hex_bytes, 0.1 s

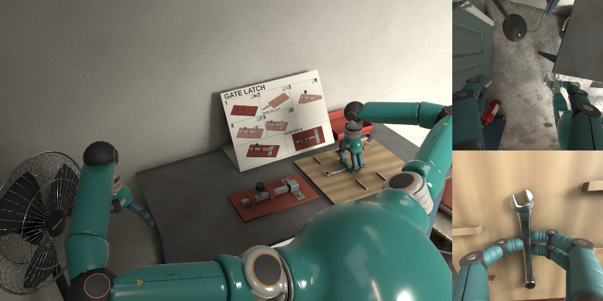R 388 931 1231, 0 100 -2, 36 -2 -93, 9, tips 0 -15 129, 12 11 131, -12 11 131. L -309 736 753, 0 100 0, 86 0 51, 126, tips 0 75 145, 12 -74 147, -12 -74 147. Base. Camera 942, -4 55 83, 100 7 0

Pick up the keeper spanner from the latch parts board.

7FD8027D5800800800FFF800800800800800800800800800800800800800800800000800800800800800800800800800800800800
